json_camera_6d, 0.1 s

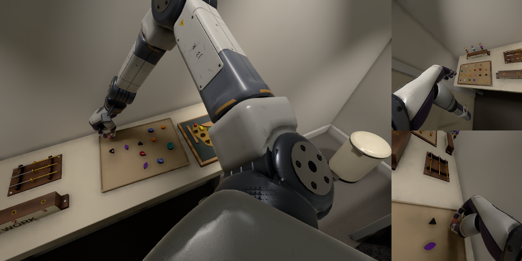R -329 18 712, 0 70 72, -100 -6 6, 4, tips 15 33 124, 15 61 125, 7 44 72, -10 41 63, -21 39 58. L -579 159 110, 0 70 72, 86 37 -36, 96, tips 15 12 123, 21 -106 124, 4 -106 125, -13 -107 122, -28 -104 102. Head -59 46. Camera 566, 0 -70 -72
{"right": {"position": [-0.329, 0.018, 0.712], "rotation": [-0.085, 0.713, -0.696, -0.996, -0.061, 0.059], "gripper": 0.004, "thumb": [0.015, 0.033, 0.124], "index": [0.015, 0.061, 0.125], "middle": [0.007, 0.044, 0.072], "ring": [-0.010, 0.041, 0.063], "little": [-0.021, 0.039, 0.058]}, "left": {"position": [-0.579, 0.159, 0.110], "rotation": [0.514, -0.617, 0.596, 0.858, 0.369, -0.358], "gripper": 0.096, "thumb": [0.015, 0.012, 0.123], "index": [0.021, -0.106, 0.124], "middle": [0.004, -0.106, 0.125], "ring": [-0.013, -0.107, 0.122], "little": [-0.028, -0.104, 0.102]}, "head": [-1.030, 0.802]}

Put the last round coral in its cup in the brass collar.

{"right": {"position": [-0.329, 0.018, 0.712], "rotation": [-0.085, 0.713, -0.696, -0.996, -0.058, 0.062], "gripper": 0.000, "thumb": [0.015, 0.036, 0.123], "index": [0.015, 0.058, 0.125], "middle": [0.007, 0.044, 0.071], "ring": [-0.010, 0.041, 0.063], "little": [-0.021, 0.039, 0.058]}, "left": {"position": [-0.580, 0.159, 0.110], "rotation": [0.515, -0.616, 0.596, 0.857, 0.370, -0.358], "gripper": 0.096, "thumb": [0.015, 0.012, 0.123], "index": [0.021, -0.106, 0.124], "middle": [0.004, -0.106, 0.125], "ring": [-0.013, -0.107, 0.122], "little": [-0.028, -0.104, 0.102]}, "head": [-1.027, 0.802]}
